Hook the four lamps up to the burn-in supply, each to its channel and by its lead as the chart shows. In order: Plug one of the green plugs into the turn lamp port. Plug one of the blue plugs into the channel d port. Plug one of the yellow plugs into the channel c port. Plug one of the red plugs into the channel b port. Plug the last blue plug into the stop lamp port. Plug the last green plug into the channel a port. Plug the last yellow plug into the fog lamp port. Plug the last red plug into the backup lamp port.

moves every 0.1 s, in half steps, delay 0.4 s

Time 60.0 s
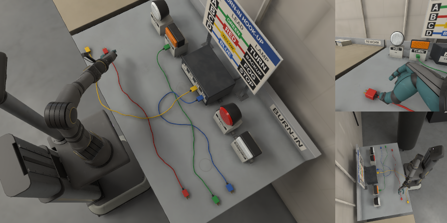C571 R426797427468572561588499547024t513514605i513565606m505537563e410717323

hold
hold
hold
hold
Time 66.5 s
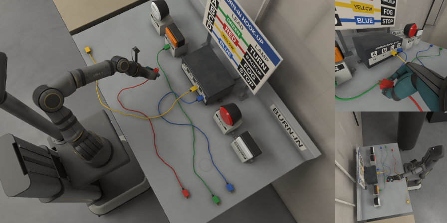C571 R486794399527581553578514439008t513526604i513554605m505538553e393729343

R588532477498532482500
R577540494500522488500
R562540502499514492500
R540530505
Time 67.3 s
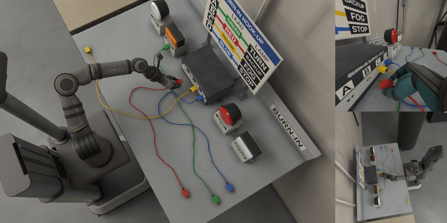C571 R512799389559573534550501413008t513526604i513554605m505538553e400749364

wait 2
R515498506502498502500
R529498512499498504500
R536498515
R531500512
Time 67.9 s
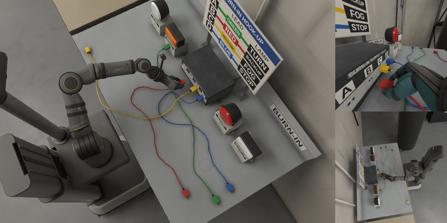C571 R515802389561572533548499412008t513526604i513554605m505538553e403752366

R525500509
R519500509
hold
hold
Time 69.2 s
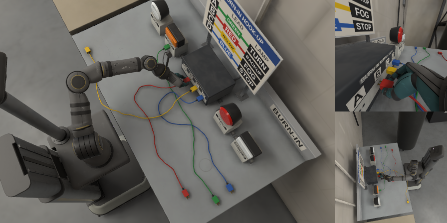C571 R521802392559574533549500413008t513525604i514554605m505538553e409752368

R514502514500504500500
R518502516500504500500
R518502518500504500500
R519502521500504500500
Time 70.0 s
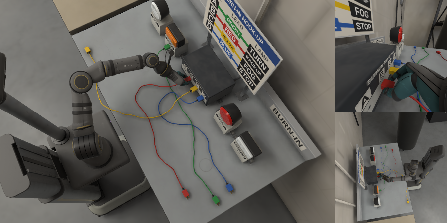C571 R523802394560574530545500411007t512527604i512555605m505538553e412755369

R508504503500490500500
R502504498500490500500
R499502496500490500500
R497502494
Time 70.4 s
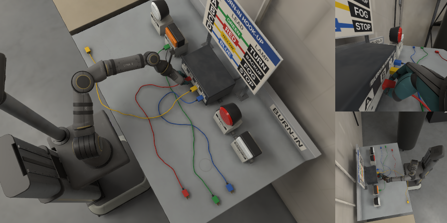C571 R524802395561574529543500410006t509529603i512556605m505538553e414755369

R497500494
hold
R499500496
hold
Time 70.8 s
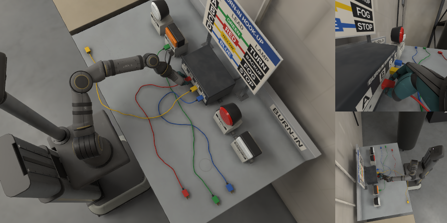C571 R523802394559574532548500412006t511528603i512556605m505538553e412753369

Rt503530485i506468484
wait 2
Rt501516494i502483494
R500500498t500499500i499500500
R502500498i499501500
Rt500499500i500501500
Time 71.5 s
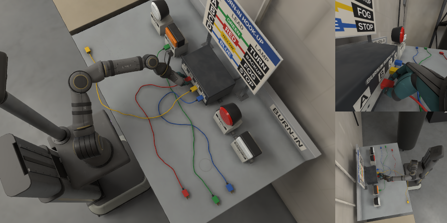C571 R523802394559574533549500413007t512528604i513555605m505538552e411753368

Rt500499500i500502500
Rt500498500i500502500
Rt500489500i500508500m500499504
Rt500488500i500508500m500498506
R502498498t500491501i500505500m500499507
Ri500501500m500500505
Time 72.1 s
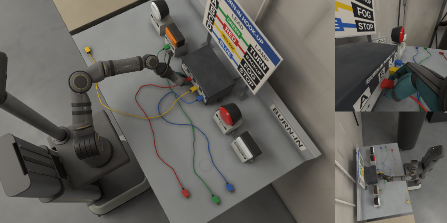C571 R523802394559574533549500413011t512525604i512558606m505538552e411753368

R501496496m500500504
R487482490t501500500
R470466480m500500502
R451450471
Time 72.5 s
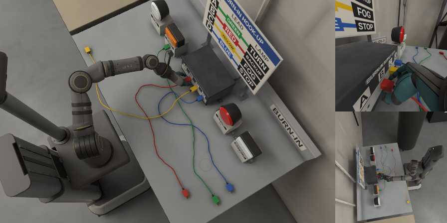C571 R523802394559574533549500413024t512514604i512566606m505536559e411753368

R438442464
R427436456
R418436451
R420446451e423460440
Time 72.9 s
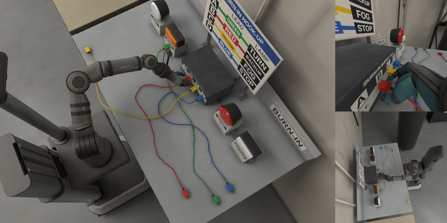C571 R521799393559573533549500413024t513514605i512565606m505536562e410751367

R429456456
R454474470
R476486483
hold
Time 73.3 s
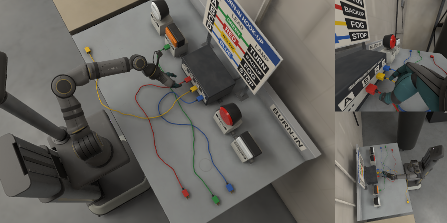C571 R511791387559573534549500413024t513514605i512565606m505537562e399744361

hold
hold
hold
R502496500
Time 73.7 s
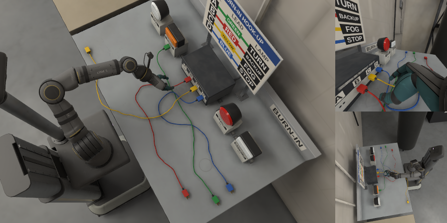C571 R502785382559573534549500413024t513514605i512565606m505537562e390740354

R506482501498494500500
R512454502496486497500
R522418501493474495500
R533382492487464492500
R548352476479454489500
R563334448472450486500
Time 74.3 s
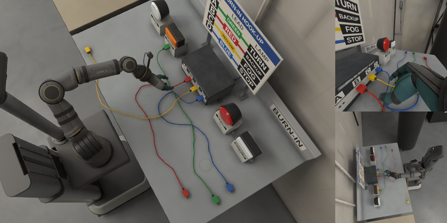C571 R501785382559574533549500413024t513514605i512565606m505537562e390740353

R582332412462448483500
R604346370450450481500
R625378329438452484500e584428382
R644426293425456488500e603438378
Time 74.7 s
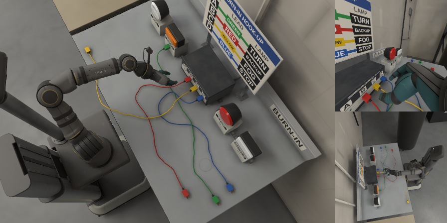C571 R505769382555574538563493422024t513514605i512565606m505537562e392733347

R656484266412460495500e620452381
R658546250401464503500e631472392
R650600249392464512500
R632644259387464519500
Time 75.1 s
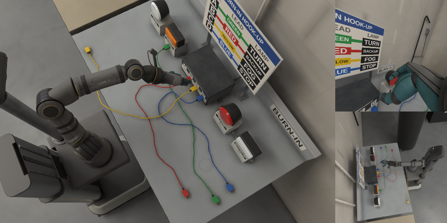C571 R518745366551578535580472446024t513514605i512565606m505537562e400721332

R608670276385462527500e633522437
R582680301391460532500e621530451
R559672330397460535500e609536470
R538656360409462534500e593536480
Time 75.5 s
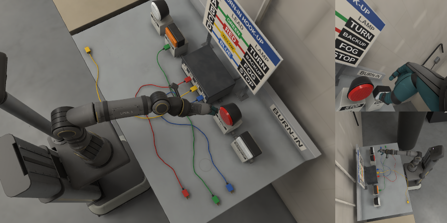C571 R542746329547588505587455483024t513514605i512565606m505537562e420715314

R522626390423466530500e574534488
R512594423445474523500
R506558452464482515500
R503530476
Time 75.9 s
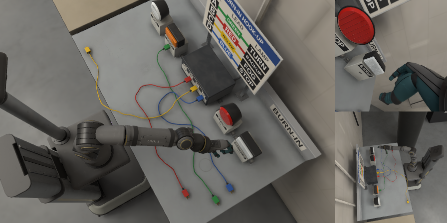C571 R556772295536585461593471524024t513514605i512565606m505537562e439719304

hold
hold
hold
hold
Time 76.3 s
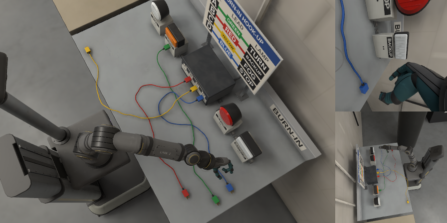C571 R559788280533573440590495544024t513514605i512565606m505537562e449723303

hold
hold
R500500502
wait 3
R500520500
R498542500
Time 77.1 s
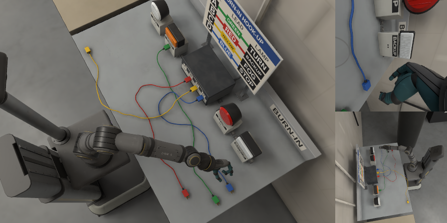C571 R559790278533570437589500546024t513514605i512565606m505537562e450724303

R498560500
R498560502
R500540502
hold
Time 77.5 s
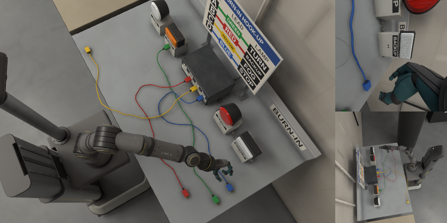C571 R559790278533570437589500546024t513514605i512565606m505537562e450724303

hold
hold
hold
hold
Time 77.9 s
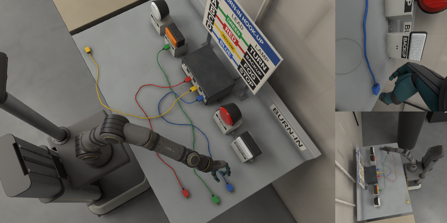C571 R558800278533571437589500547024t513514605i512565606m505537562e455727312

R512512487t500501500i500498500
R525522477t500506499i501493499m500500499
R534534468t500502500i500497500m500500501
R537536466t500505499i500495499m499500500
R532536468t500500501i500501500m500500501
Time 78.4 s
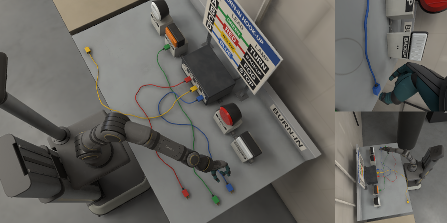C571 R559800278533570437589500546024t513514605i512565606m505537562e455727314

R526534471
R519532474t500499500
R515528478
R510520485
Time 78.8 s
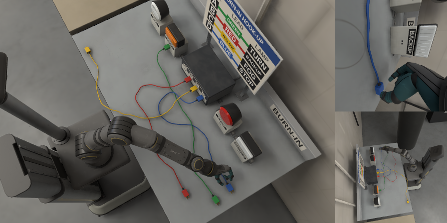C571 R563804274533570437589500546019t513517604i513561605m505536562e460731312

R505510491
hold
Rt500503500i500498500
Rt500505500i500496500
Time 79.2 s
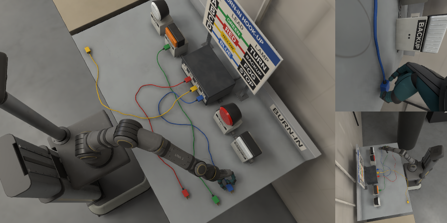C571 R566810270533570437589500546019t513517604i513561605m505537563e465736311

hold
Rt500504500i500496500
Rt500503500i500496500
Rt500503500i500496500
Rt500503500i500496500
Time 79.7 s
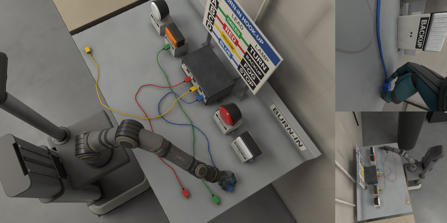C571 R567811269533570437589500546017t513519604i513560605m505537563e466737311

Rt499500500i500499500
Rt500506498i500493498m500500499
Rt501513496i502487495m500500497
Rt502517495i503484494
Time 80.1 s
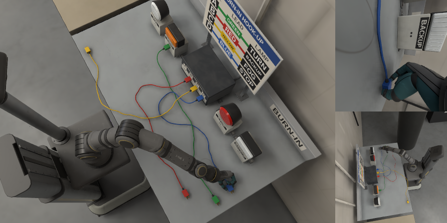C571 R567811269533570437589500546011t513523604i513556605m505537563e466737311

Rm500500497
Rt502517495i502485495m500500497
hold
Rm500500497
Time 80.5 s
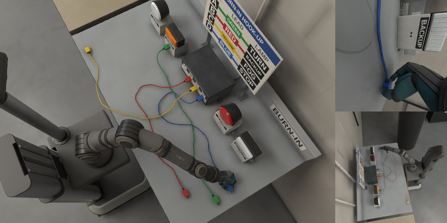C571 R567811269533570437589500546008t513524604i513554605m505537561e466737311

hold
hold
R500482500t502516495m500500498
R500468502
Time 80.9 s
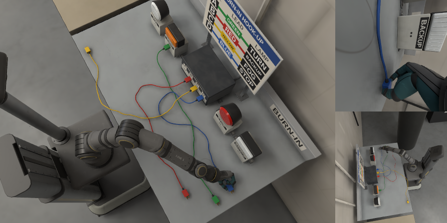C571 R567811269533570437589500546008t513525604i513554605m505537558e466737311

R497450504500498500500e462466418
R492438511500490500500m500501498e446464392
R488424517500482498500e435466383
R480424530498472498500e431472394
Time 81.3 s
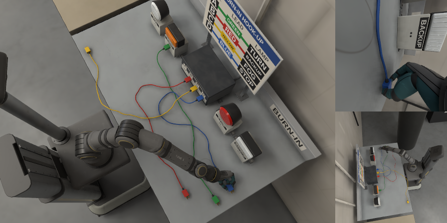C571 R567810269533570437589500546008t513525604i513554605m506537555e466737310

R472440547500462500500e432482404
R464462556500454500500e436494403
R462476562500450500500e439512397
R459484563500448500500e444530390
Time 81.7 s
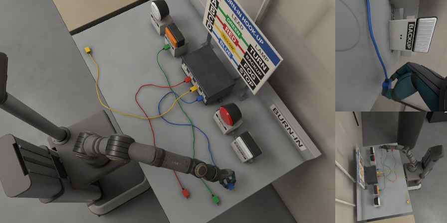C571 R565801270536571439586500550008t513525604i513554605m506538553e459732297

R459488563500448500500
R461488564502448498500
R462488562502448498500
R462490562502446498500
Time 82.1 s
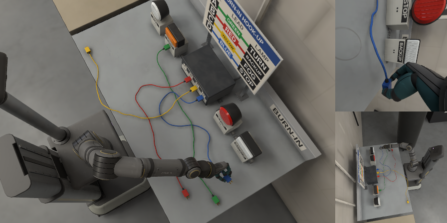C571 R561796279548570448573501569008t513525604i513554605m506538553e449729283

R462492562502446500500
R462494562502446500500
R462498562502448500500
R462498562502448500500
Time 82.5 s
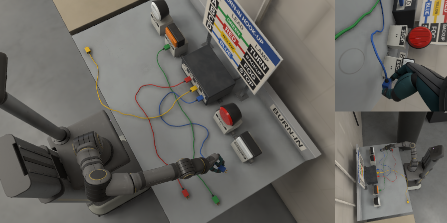C571 R556794287559570460555501584008t513525604i513554605m506538553e442737267

R462500562502448500500
R462500562502448500500
R462502560502448500500
R464502560502448500500
